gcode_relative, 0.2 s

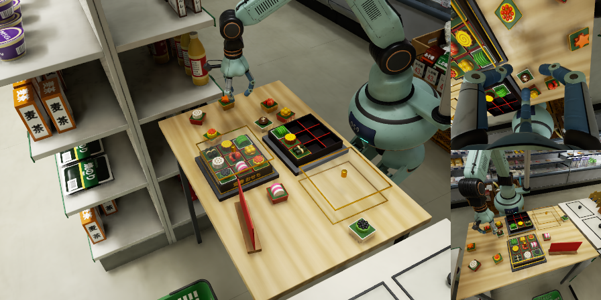R 467 -174 167, 1 -1 -100, -79 -62 0, 51, tips 0 -34 146, 29 17 146, -29 17 147. Base. Camera 900 861 927, -25 -70 -67, -91 41 -10

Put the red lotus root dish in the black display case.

G91 G1 X0.0 Y0.0 Z0.0 A0.0 B0.0 C0.0 S51.0
M100 (base) -5.4 -27.1 0.0
